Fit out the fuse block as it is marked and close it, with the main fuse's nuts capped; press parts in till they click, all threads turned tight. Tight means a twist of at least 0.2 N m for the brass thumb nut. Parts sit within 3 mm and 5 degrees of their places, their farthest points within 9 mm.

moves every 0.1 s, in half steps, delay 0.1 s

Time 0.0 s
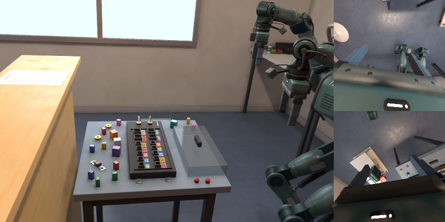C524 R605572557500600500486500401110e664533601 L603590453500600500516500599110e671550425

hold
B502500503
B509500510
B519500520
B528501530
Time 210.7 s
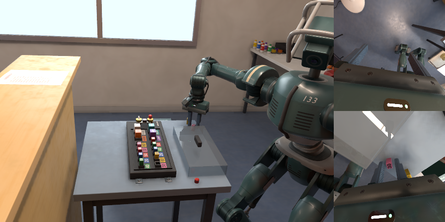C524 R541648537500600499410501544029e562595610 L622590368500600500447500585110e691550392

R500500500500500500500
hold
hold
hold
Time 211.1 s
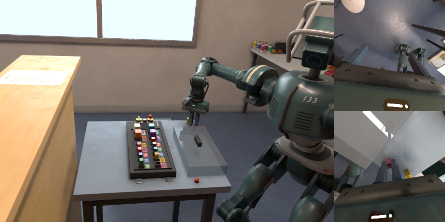C524 R541648537500600499410501544012e562595610 L622590368500600500447500585110e691550392

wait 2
R500478500
R500456496500496500500
R493438482500490500500
R481430461500486500500
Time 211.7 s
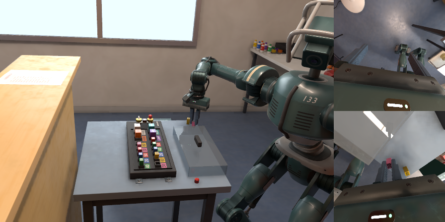C524 R541643537500600499410501543012e561595610 L622590368500600500447500585110e691550392

R468438437500484500500e426504434
R460452417500482500500e417502413
R457468405502482502500e419498402
R453480399500482502500
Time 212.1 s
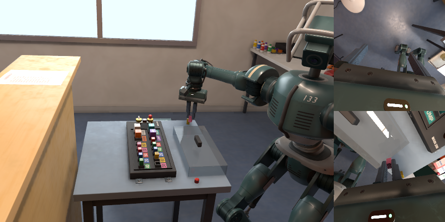C524 R534630523501600499405501531012e548596597 L622590368500600500447500585110e691550392

R453488397500482500500e443492398 Le500500500
R453494397498482500500e455486401
R453498399498482502500e467476407
R451500398498482502500e475472409
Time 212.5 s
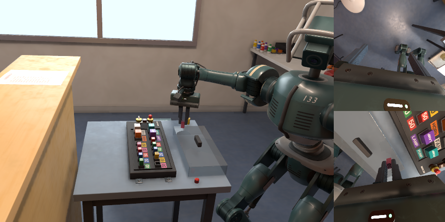C524 R526627504501600500402501520012e535594575 L621590368500600500447500585110e691550392

R451502398500482502500
R451500396500482502500
R451502396498482502500
R451502396498482502500
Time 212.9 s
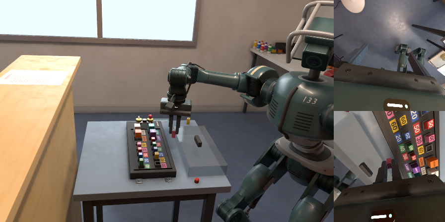C524 R515627479501600500400501505012e530590554 L621590368500600500447500585110e691551392

R451508398498482502500
R453514401498482502500
R460528419498482502500
R470538443500482502500
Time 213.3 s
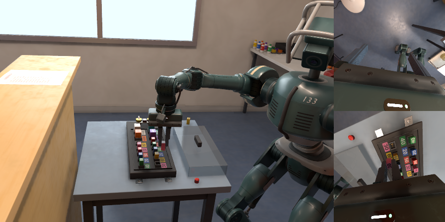C524 R505629458501600500400501492012e532589530 L622590368500600500447500585110e691551392

R483538473500488502500
R492530492
R498518500
hold
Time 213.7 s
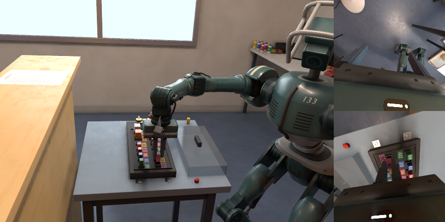C524 R502636453500600500401500485012e535591521 L622590368500600500447500585110e691551392

hold
hold
R500506500498500498500
R500514500
R500522500
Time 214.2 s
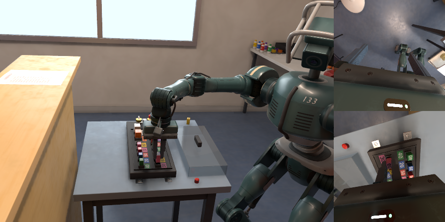C524 R503636453500600499401500485012e535592521 L622590368500600500447500585110e691551392

R500524500
R500528500
R500532500
R500534500
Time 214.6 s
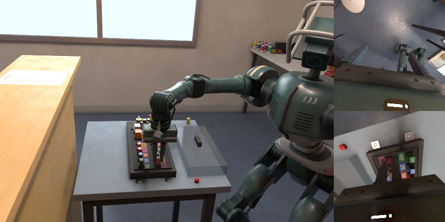C524 R503639453500600499401500485012e534593522 L622590368500600500447500585110e691551392

R500534500
hold
hold
R500516500
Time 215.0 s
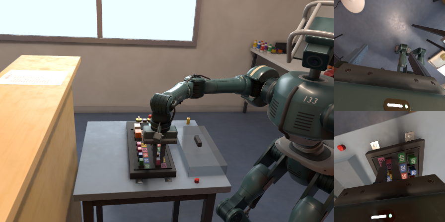C524 R503641453500600499401500485012e534594522 L622590368500600500447500585110e691551392

R500502500502498498510
R500498500500498498509
hold
hold
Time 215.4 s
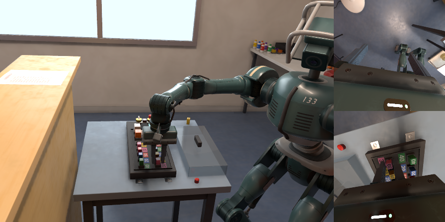C524 R503641453501600499401501484021e534594522 L621590368500600500447500585110e691551392

R500496500
R500480500
R506464498500500500509
R532464489
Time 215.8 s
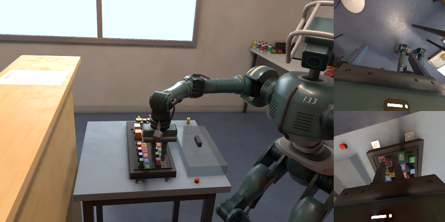C524 R503638453501600499401500484022e534593522 L621590368500600500447500585110e691551392

R563474480
R583484474
R595494473
R597506471
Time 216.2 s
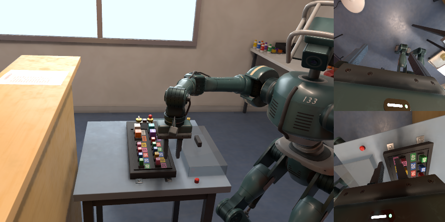C524 R516633449500600499401500484030e534591522 L622590368500600500447500585110e691551392

R593516471
R577526476
R557534484
R528532491
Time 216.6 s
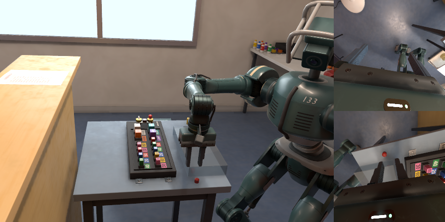C524 R534637444500600499401500484030e535593519 L622590368500600500447500585110e691551392

R510526496
R502514500
hold
R500500500
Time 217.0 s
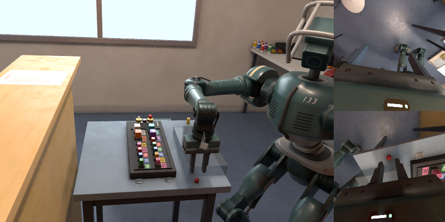C524 R536641443501600499401501484030e535595519 L622590368500600500447500585110e691551392

hold
R500502500
R500514498
R502528496
R502536498
R500534500
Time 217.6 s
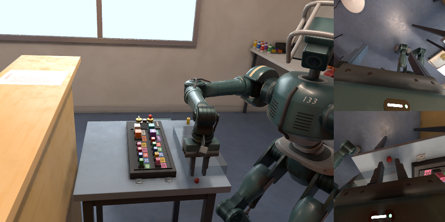C524 R537645442501600499401501484030e536597518 L622590368500600500447500585110e691551392

R500528500
R500520500
R500510500
R500506500
